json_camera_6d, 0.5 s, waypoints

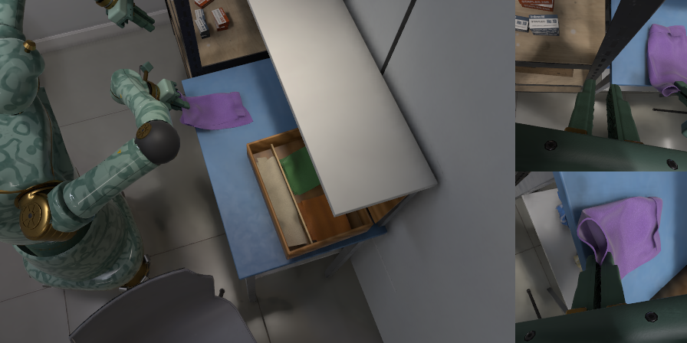R -219 -194 1263, 58 12 81, 74 -48 -46, 3. L -308 -421 1207, 60 29 75, 12 89 -44, 14. Base. Camera 1144, 0 -40 -92
{"right": {"position": [-0.219, -0.194, 1.263], "rotation": [-0.336, -0.867, 0.369, 0.743, -0.484, -0.461], "gripper": 0.003}, "left": {"position": [-0.308, -0.421, 1.207], "rotation": [0.791, -0.351, -0.500, 0.118, 0.891, -0.439], "gripper": 0.014}, "base": [0.000, 0.000, 0.000]}

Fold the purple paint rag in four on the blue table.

{"right": {"position": [-0.229, -0.214, 1.217], "rotation": [-0.338, -0.866, 0.368, 0.794, -0.473, -0.383], "gripper": 0.000}, "left": {"position": [-0.309, -0.421, 1.207], "rotation": [0.792, -0.355, -0.496, 0.120, 0.888, -0.444], "gripper": 0.014}, "base": [0.000, 0.000, 0.000]}
